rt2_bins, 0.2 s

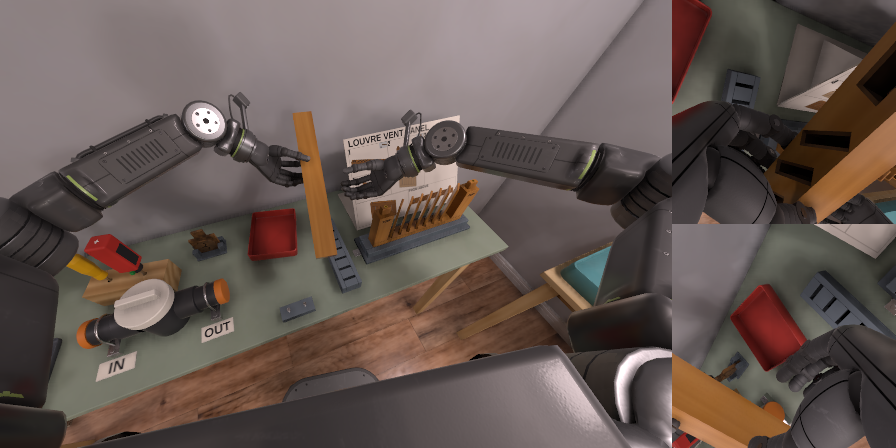R 503 -106 1106, -1 100 -1, 32 0 -95, 47, tips 13 12 105, 17 71 105, 3 71 105, -11 72 102, -23 70 93. L 547 -19 1120, -25 -96 -11, -33 -2 94, 29, tips 13 -17 104, 29 -57 105, 4 -60 105, -9 -62 103, -23 -54 91. Base. Head -10 52. Camera 129 -14 1434, 60 -11 -79, -18 -98 0

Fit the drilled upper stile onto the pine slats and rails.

0 129 144 127 127 125 130 108 128 128 128 129 126 128 128 127 128 128 128 128 128 128 128 128 128 128 128 128 128 209 128 128 128 127 130 126 128 128 128 128 128 128 128 128 128 128 128 128 128 128
